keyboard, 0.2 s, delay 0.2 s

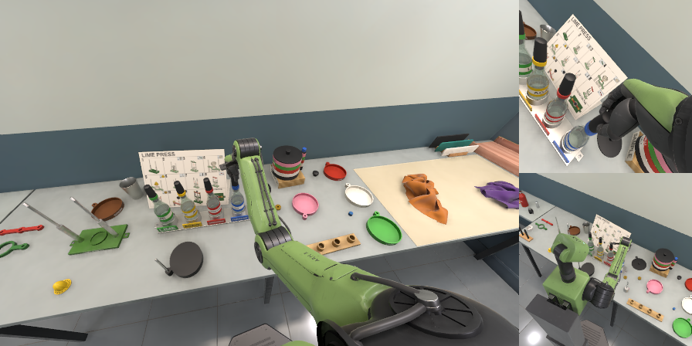R -106 505 512, 0 100 0, -51 0 86, 19, tips 15 30 124, 23 64 126, 6 63 125, -10 43 56. Base. Camera 783, 0 69 73, 100 0 0

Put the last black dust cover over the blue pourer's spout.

> x15 thumb -1 -4 1 index 1 2 1 middle 0 3 1
